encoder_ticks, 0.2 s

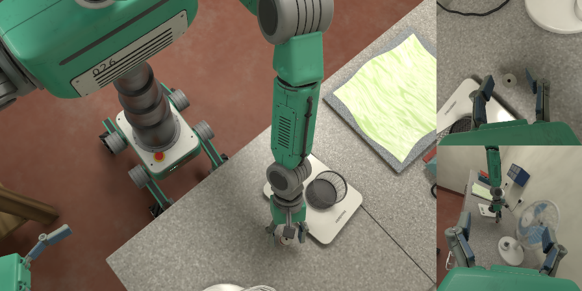R joints 152 14 -34 120 78 -98 7, 433 -325 1196, 36 93 -7, 88 -32 35, 116. L joints 123 -9 18 91 25 3 140, 636 51 926, 51 -29 -81, -49 -87 0, 60. Torso joints 344. Camera 598 -127 1917, -25 18 -95, 60 80 0
3778,2205,1666,3413,2932,938,2125,116,3450,1943,2251,3079,2327,2083,3644,60,344

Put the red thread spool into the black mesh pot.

3778,2205,1666,3414,2932,938,2124,116,3431,1941,2250,3065,2327,2090,3640,60,344
